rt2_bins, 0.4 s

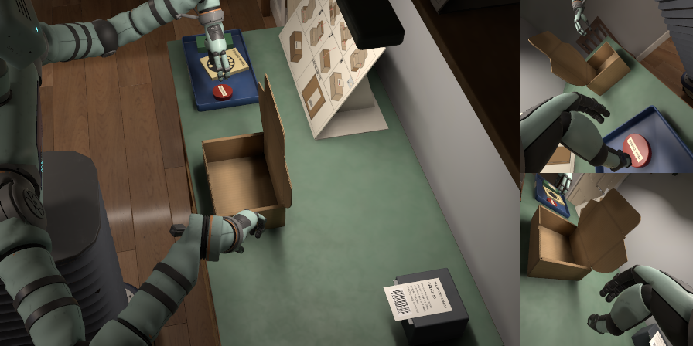R 485 -247 954, 13 12 -98, 74 65 18, 30, tips 13 18 104, 17 61 105, 4 62 105. L 512 337 896, 0 -4 -100, -22 97 -4, 58, tips 12 -4 105, 18 -75 106, 3 -75 105. Base. Camera 363 -1068 2095, 12 65 -75, 98 -19 -1

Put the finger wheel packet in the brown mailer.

0 128 126 128 129 128 125 156 128 128 128 128 128 128 128 128 128 140 189 115 133 128 131 15 128 134 128 128 121 128 128 123 128 128 128 128
